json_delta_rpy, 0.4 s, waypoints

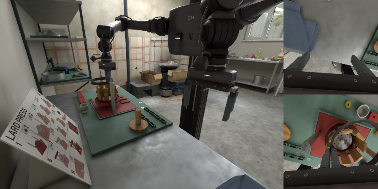R 508 -285 229, 0 0 -100, 21 -98 0, 3. L 505 329 265, 0 0 -100, 0 -100 0, 110. Base. Camera 882 474 451, -61 -70 -36, -76 66 0

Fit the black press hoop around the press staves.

{"right": {"position": {"x": -22.2, "y": 14.0, "z": -12.6}, "rotation": {"roll": -0.1, "pitch": 0.1, "yaw": 0.1}, "grip": 0.00}, "left": {"position": {"x": 0.0, "y": 0.1, "z": -0.1}, "rotation": {"roll": 0.1, "pitch": 0.0, "yaw": 0.0}}, "base": {"forward": 0.1, "left": 0.1, "turn_left": 0.0}}
